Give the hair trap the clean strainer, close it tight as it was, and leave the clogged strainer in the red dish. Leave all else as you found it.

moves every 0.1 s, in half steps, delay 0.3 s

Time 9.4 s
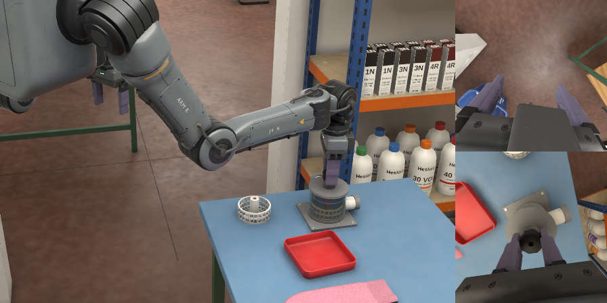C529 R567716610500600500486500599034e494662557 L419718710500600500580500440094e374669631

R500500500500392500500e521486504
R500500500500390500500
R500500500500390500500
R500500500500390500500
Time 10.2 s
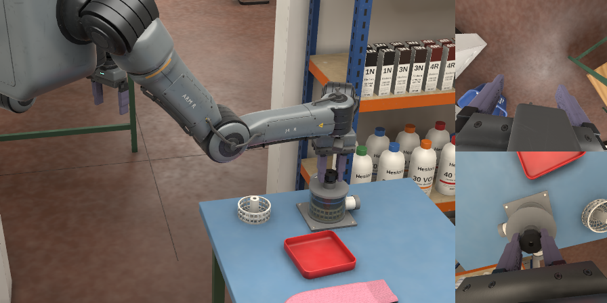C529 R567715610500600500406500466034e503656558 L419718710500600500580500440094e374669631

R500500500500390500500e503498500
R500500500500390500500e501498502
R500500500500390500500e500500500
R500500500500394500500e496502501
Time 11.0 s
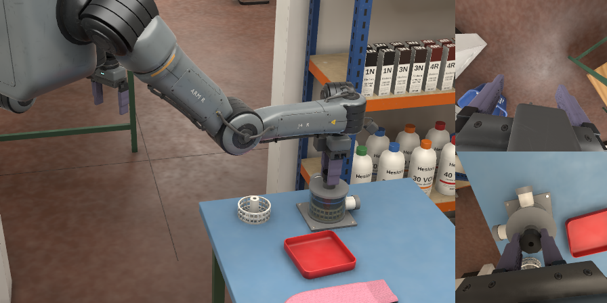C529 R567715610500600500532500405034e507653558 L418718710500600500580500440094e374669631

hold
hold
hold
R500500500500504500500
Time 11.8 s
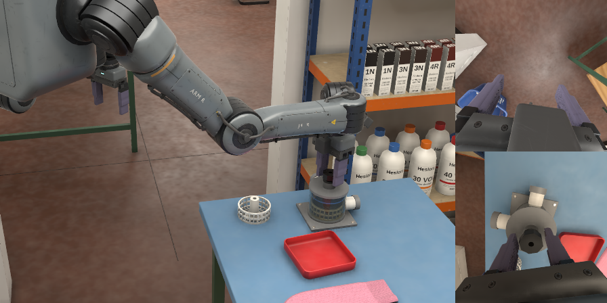C529 R567715610500600500556500417047e506654558 L418718710500600500580500440094e374669631

R499502498500608500500
R500500500499610498500
R500500500499610498500
R500500500500608500500
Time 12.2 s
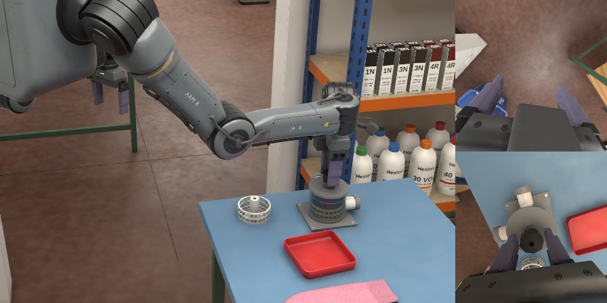C529 R567715611500600500496500400047e501658559 L418718710500600500580500440094e374669631

R500500500500608500500
R500500500500608500500
R500500500500610500500
R500500500500610500500
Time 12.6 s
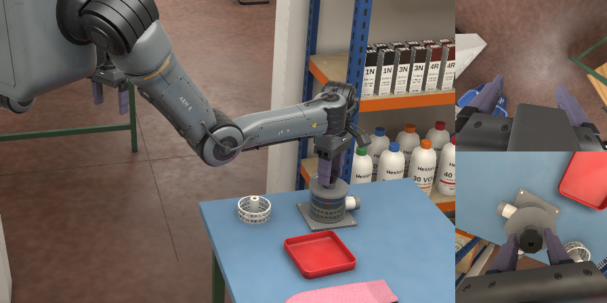C529 R567715610500600500423500436047e496661558 L418718710500600500580500440094e374669631

R500500500499610498500
R500500500499608498500
R500500500500608500500
R500500500500610500500
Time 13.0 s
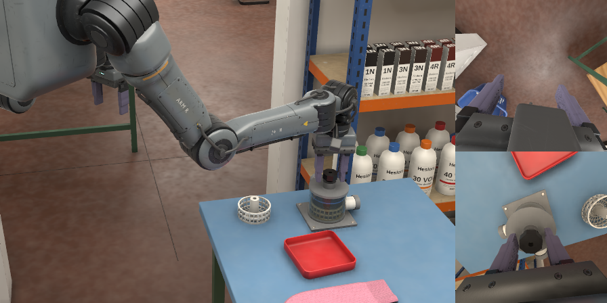C529 R567715610500600500401500514047e494662557 L418718710500600500580500440094e374669631

R500500500500610500500
R500500500500610500500
R500500500500608500500
R500500500500608500500
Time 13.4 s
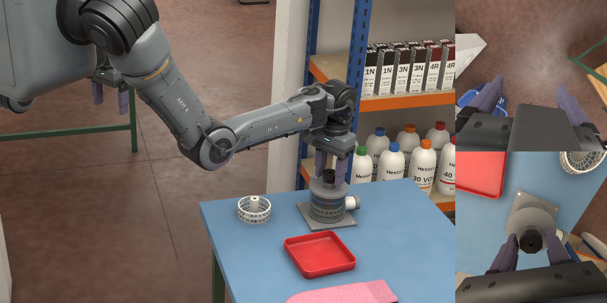C529 R567715610500600500436500576047e494662557 L418718710500600500580500440094e374669631

R500500500500610500500
R500500500500610500500e514482522
R502500499500610500500
R501498502500608500500
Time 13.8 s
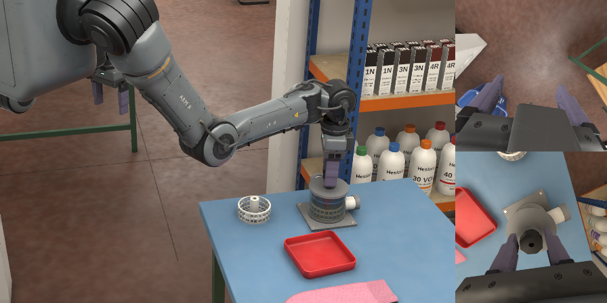C529 R567715610500600500513500599047e495661559 L418718710500600500580500440094e374669631

R500500500498608501500
R500500500498608501500
R500500500500610500500e506480528
R498500501500610500500e501492512
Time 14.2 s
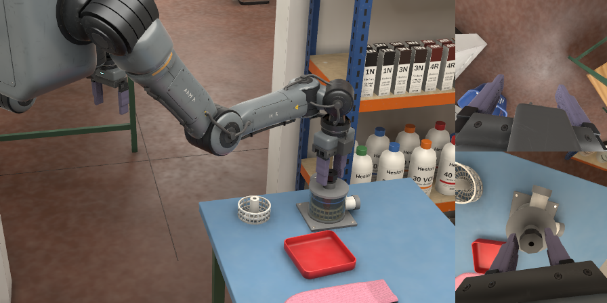C529 R567715610500600501583500556047e497657564 L418718710500600500580500440094e374669631

R500500500500608500500e500500500
R500500500500604500500e502500499
R500500500500588500500e500500500
R500500500500564500500e501498502
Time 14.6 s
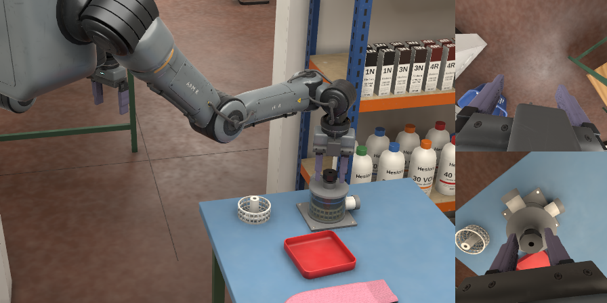C529 R567715611500600500594500467047e499654569 L418718710500600500580500440094e374669631

R500500500498534501500
hold
R500500500500502500500
R499500498500500500460
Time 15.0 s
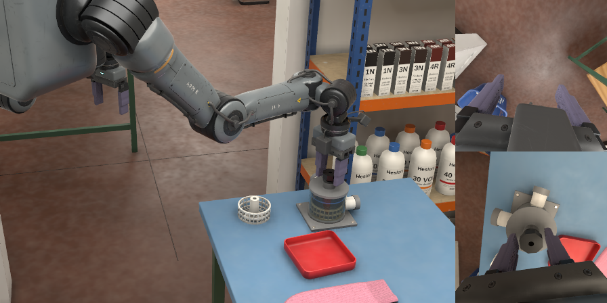C529 R567715610500600500563500422047e499653570 L418718710500600500580500440094e374669631

R500500500500500500460
R500500500500500500460
R500500500
R500500500500500500460
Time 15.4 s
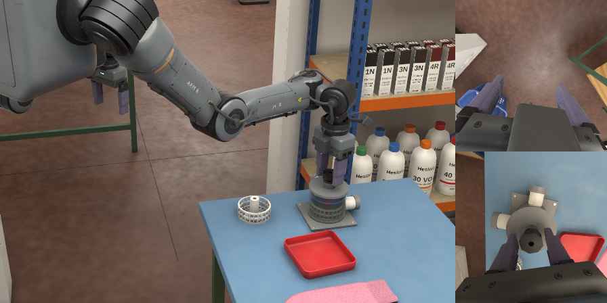C529 R567715610500600500559500419047e499653570 L418718710500600500580500440094e374669631

R500500500500500500465
hold
hold
hold
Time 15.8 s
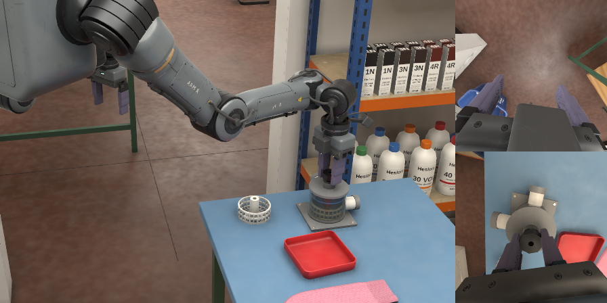C529 R567715610500600500558500419034e499653570 L418718710500600500580500440094e374669631

hold
R500500500500474500500
R500500500500448500500
R500500500500422500500
R500500500500400500500
R500500500500390500500
R500500500500390500500
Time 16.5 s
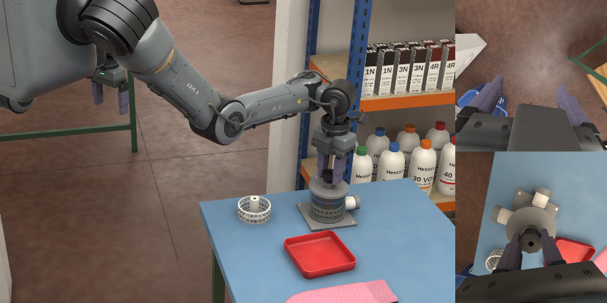C529 R567715610500600500583500444034e499655567 L418718710500600500580500440094e374669631

R498500501500390500500
R498500501500388500500
R498500501500390500500
R498500501500390500500
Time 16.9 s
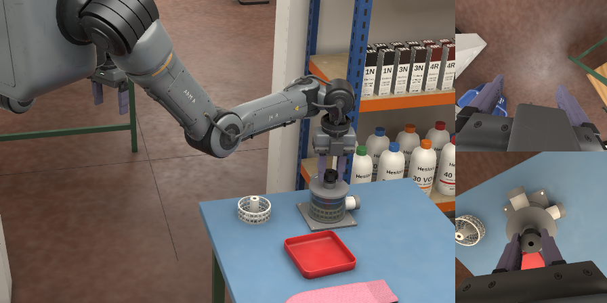C529 R567715610500600500597500524034e496659561 L419718710500600500580500440094e374669631

R498500501500390500500
R498500501500390500500
R498500501500388500500
R498500501500390500500
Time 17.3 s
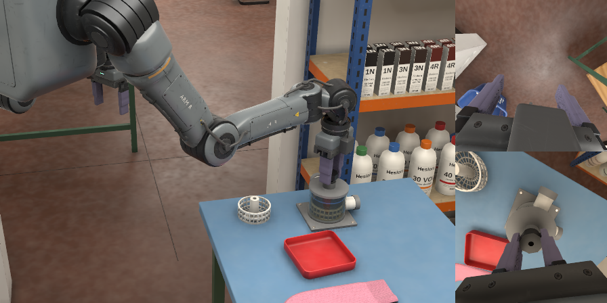C529 R567715610500600500556500583034e495661559 L419718710500600500580500440094e374669631

R498500501500390500500
R497500500500390500500
R497500500500390500500
R497500500500390500500
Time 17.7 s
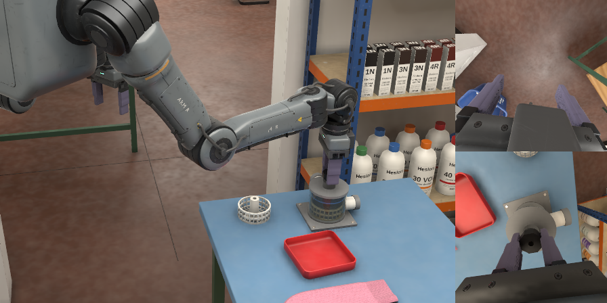C529 R567715610500600500476500597034e494662557 L419718710500600500580500440094e374669631

R497500500500392500500
R499500498498392501500
R499500498498390501500e522486506
R499500498500390500500
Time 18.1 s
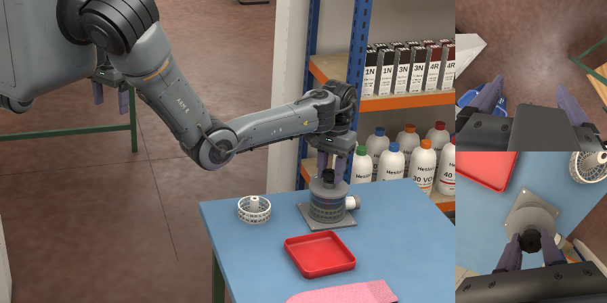C529 R567715611500600500412500547034e494662557 L419718710500600500580500440094e374669631

R499500498500390500500
R499500498500390500500
R500500500500390500500
R500500500499392498500
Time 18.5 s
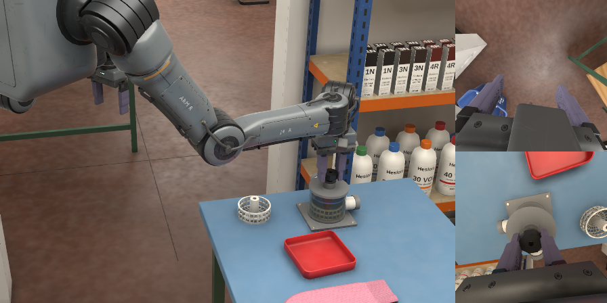C529 R567715611500600500406500467034e498660558 L419718710500600500580500440094e374669631

R500500500499392498500
R500500500500390500500e523484497
R500500500500390500500e504496499
R500500500499394498500e497502500
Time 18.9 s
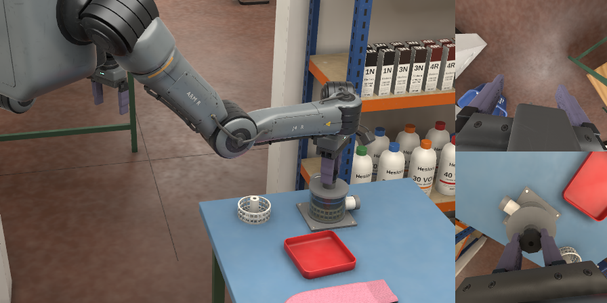C529 R567715610500600500471500404034e506654559 L419718710500600500580500440094e374669631

R500500500500412500500e499500498
R500500500500436500513e499502498
R500500500500464500500
hold
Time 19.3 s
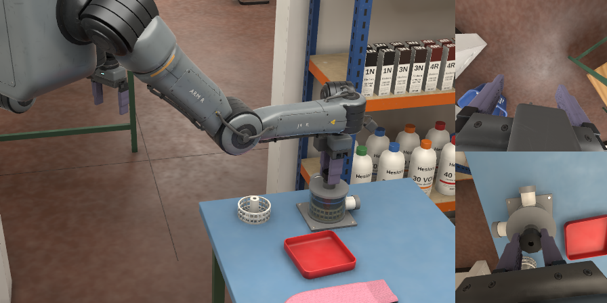C529 R567715610500600500539500408034e507653558 L418718710500600500580500440094e374669631

hold
R500500500499504498500
R500500500499524498500
R500500500500550500500
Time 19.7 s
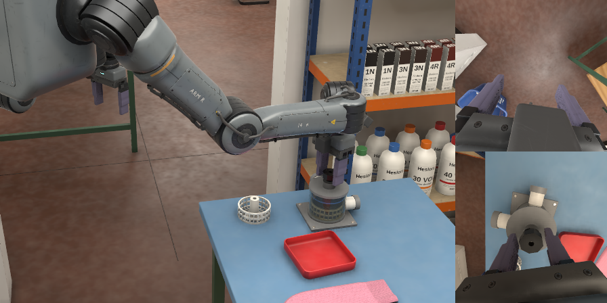C529 R567715610500600500559500419047e507653559 L418718710500600500580500440094e374669631

R500500500500578500500
R500500500500600500500
R500502500500608500500
R500500500500610500500
